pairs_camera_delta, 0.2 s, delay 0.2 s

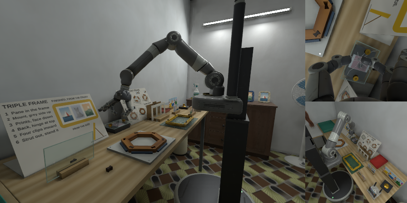R -224 93 952, -20 98 -5, -97 -19 15, 25, tips 0 -25 158, 30 124 157, 0 23 160, -30 125 157. Base. Camera 361, 0 -99 -16

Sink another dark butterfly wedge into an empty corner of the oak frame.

position x=-48 y=+12 z=+56 rotation rx=+12.3 ry=-26.2 rz=+2.1 grip=+1 thumb thumb_x=+0 thumb_y=+0 thumb_z=+0 index index_x=+0 index_y=-1 index_z=+0 middle middle_x=+0 middle_y=+0 middle_z=+0 ring ring_x=+0 ring_y=+0 ring_z=+1 | base forward=+0 left=+0 turn_left=+0.0
